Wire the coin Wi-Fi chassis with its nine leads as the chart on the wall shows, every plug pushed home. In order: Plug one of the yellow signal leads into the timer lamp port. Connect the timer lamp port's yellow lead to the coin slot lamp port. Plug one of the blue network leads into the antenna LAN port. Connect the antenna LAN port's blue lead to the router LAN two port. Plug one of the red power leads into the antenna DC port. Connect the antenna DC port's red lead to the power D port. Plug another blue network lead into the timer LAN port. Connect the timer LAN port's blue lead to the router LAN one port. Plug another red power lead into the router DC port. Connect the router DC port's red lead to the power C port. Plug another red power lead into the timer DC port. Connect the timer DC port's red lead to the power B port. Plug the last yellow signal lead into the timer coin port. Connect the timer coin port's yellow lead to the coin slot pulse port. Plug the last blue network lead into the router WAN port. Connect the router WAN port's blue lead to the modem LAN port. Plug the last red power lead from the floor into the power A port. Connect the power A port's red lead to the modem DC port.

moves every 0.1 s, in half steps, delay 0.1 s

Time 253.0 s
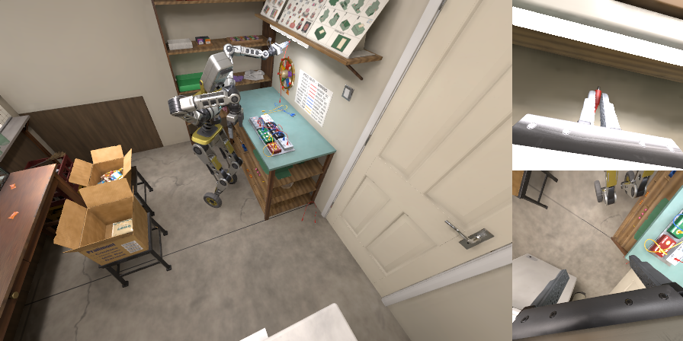C548 R475675484500600500538500592110e405632475 L567618711587467537539500408010e448628681

hold
hold
hold
hold
hold
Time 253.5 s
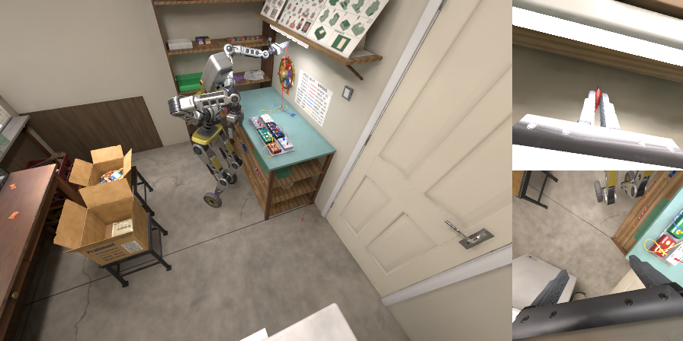C548 R475675484500600500538500592110e405632475 L567618711587467537539500408010e448628681

hold
hold
hold
hold
hold
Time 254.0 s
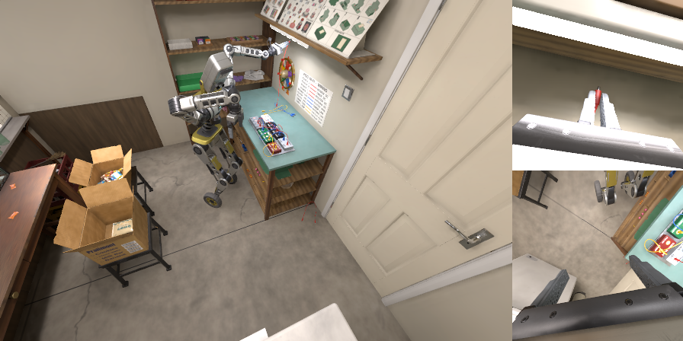C548 R475675484500600500538500592110e405632475 L567618711587467537539500408010e448628681

hold
hold
hold
hold
hold
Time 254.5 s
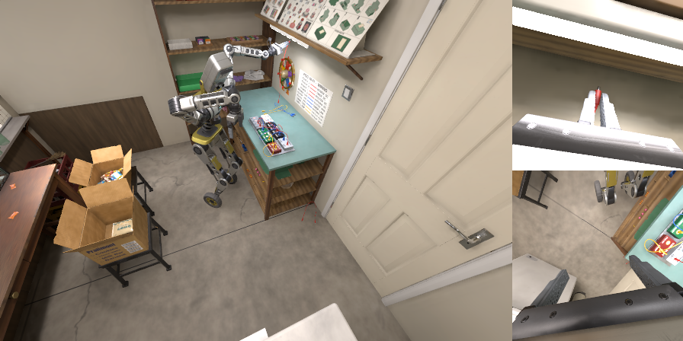C548 R475675484500600500538500592110e405632475 L567618711587467537539500408010e448628681

hold
hold
hold
hold
hold
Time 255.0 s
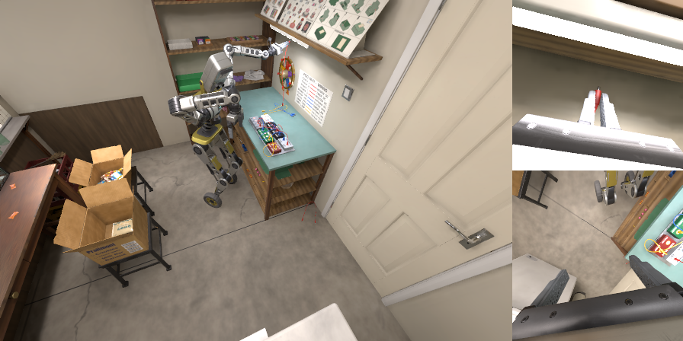C548 R475675484500600500538500592110e405632475 L567618711587467537539500408010e448628681

hold
hold
hold
hold
hold
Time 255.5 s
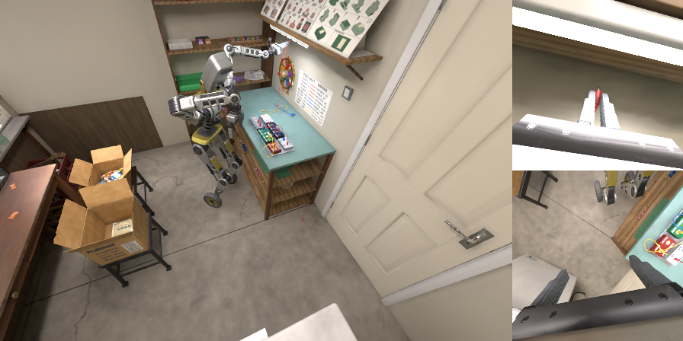C548 R475675484500600500538500592110e405632475 L567618711587467537539500408010e448628681

hold
hold
hold
hold
hold
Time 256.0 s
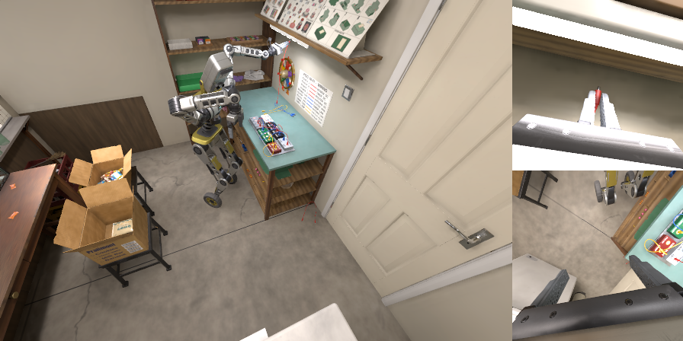C548 R475675484500600500538500592110e405632475 L567618711587467537539500408010e448628681

hold
hold
hold
hold
hold
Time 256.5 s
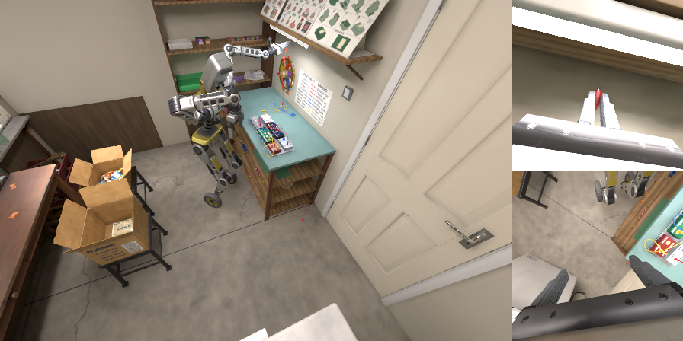C548 R475675484500600500538500592110e405632475 L567618711587467537539500408010e448628681

hold
hold
hold
hold
hold
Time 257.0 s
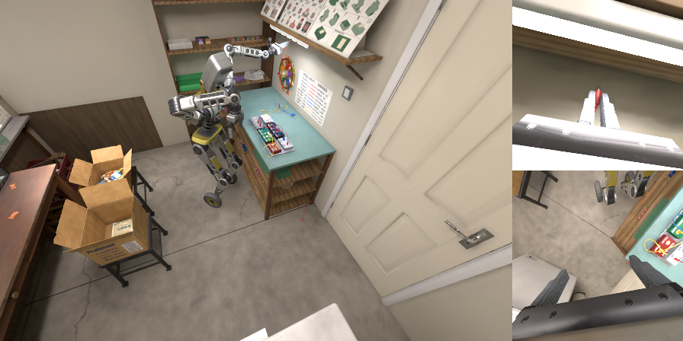C548 R475675484500600500538500592110e405632475 L567618711587467537539500408010e448628681

hold
hold
hold
hold
hold
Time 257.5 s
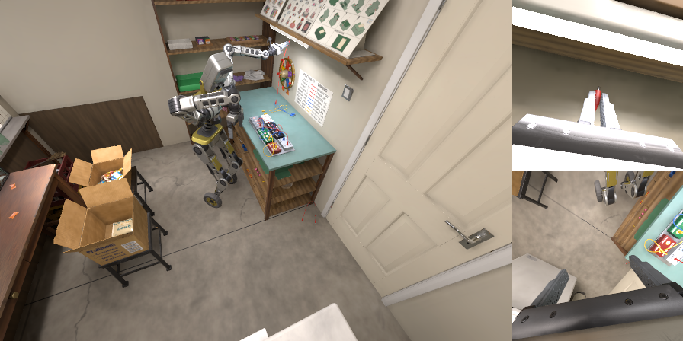C548 R475675484500600500538500592110e405632475 L567618711587467537539500408010e448628681

hold
hold
hold
hold
hold
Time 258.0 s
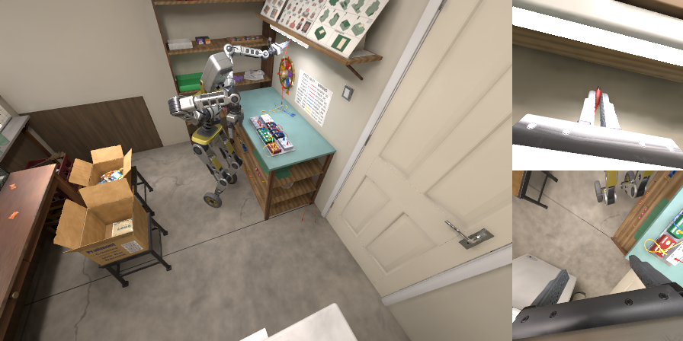C548 R475675484500600500538500592110e405632475 L567618711587467537539500408010e448628681

hold
hold
hold
hold
hold
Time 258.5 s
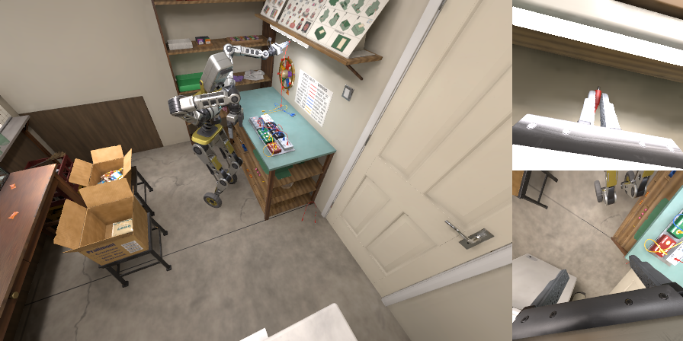C548 R475675484500600500538500592110e405632475 L567618711587467537539500408010e448628681

hold
hold
hold
hold
hold
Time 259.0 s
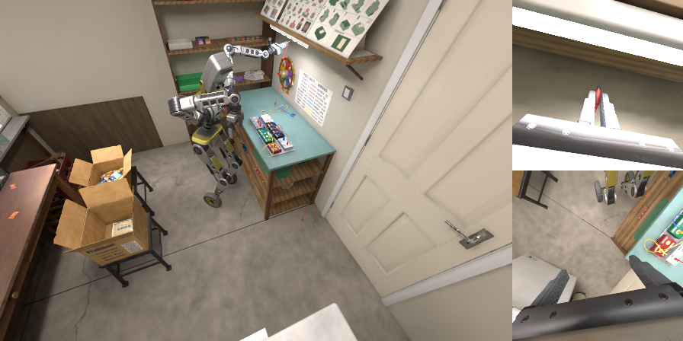C548 R475675484500600500538500592110e405632475 L567618711587467537539500408010e448628681

hold
hold
hold
hold
hold
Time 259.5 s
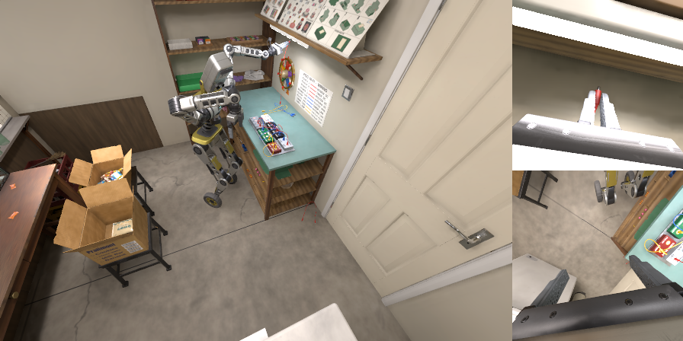C548 R475675484500600500538500592110e405632475 L567618711587467537539500408010e448628681

hold
hold
hold
hold
hold
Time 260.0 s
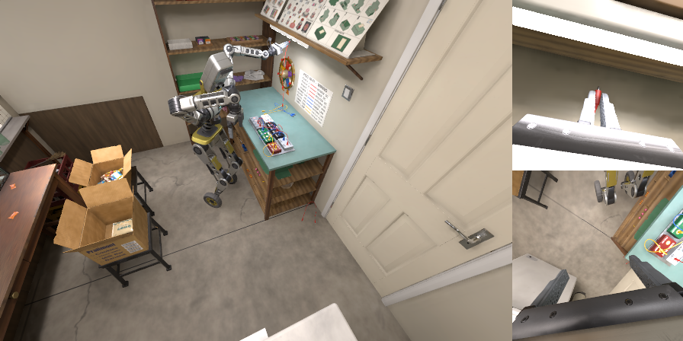C548 R475675484500600500538500592110e405632475 L567618711587467537539500408010e448628681

hold
hold
hold
hold
hold
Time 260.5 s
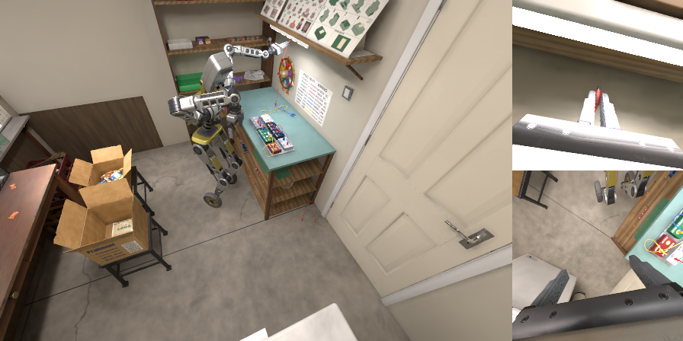C548 R475675484500600500538500592110e405632475 L567618711587467537539500408010e448628681

hold
hold
hold
hold
hold
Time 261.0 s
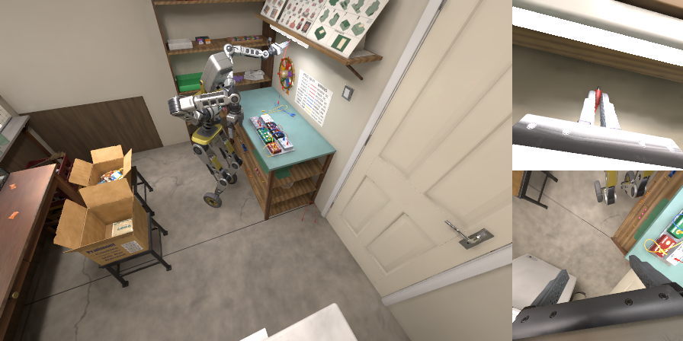C548 R475675484500600500538500592110e405632475 L567618711587467537539500408010e448628681

hold
hold
hold
hold
hold
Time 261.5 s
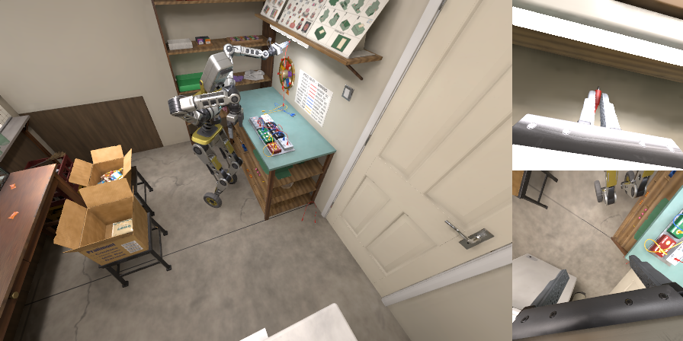C548 R475675484500600500538500592110e405632475 L567618711587467537539500408010e448628681

hold
hold
hold
hold
hold
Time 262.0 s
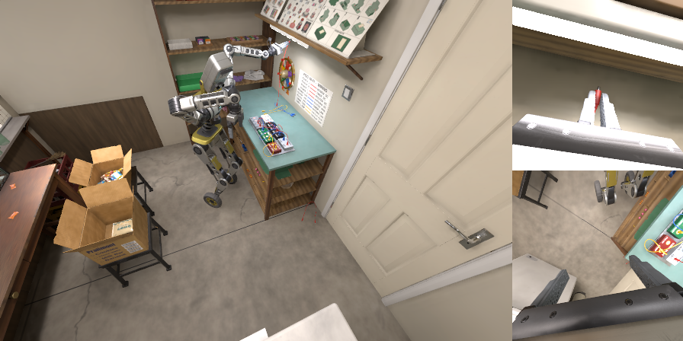C548 R475675484500600500538500592110e405632475 L567618711587467537539500408010e448628681

hold
hold
hold
hold
hold
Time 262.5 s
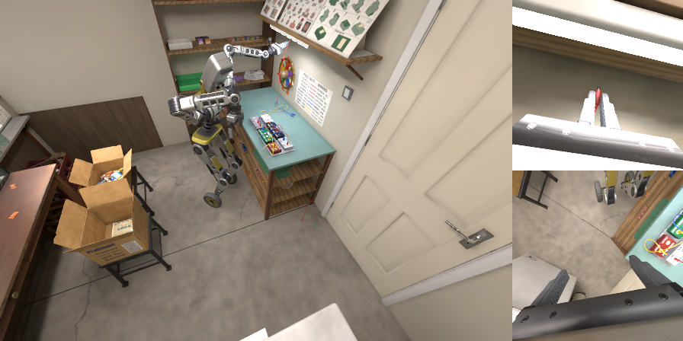C548 R475675484500600500538500592110e405632475 L567618711587467537539500408010e448628681

hold
hold
hold
hold
hold
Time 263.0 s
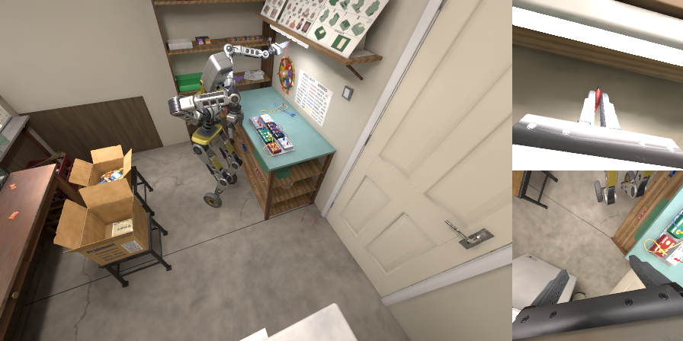C548 R475675484500600500538500592110e405632475 L567618711587467537539500408010e448628681

hold
hold
hold
hold
hold
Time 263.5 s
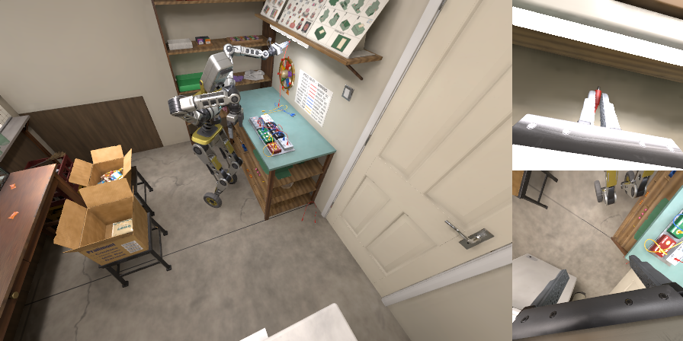C548 R475675484500600500538500592110e405632475 L567618711587467537539500408010e448628681

hold
hold
hold
hold
hold
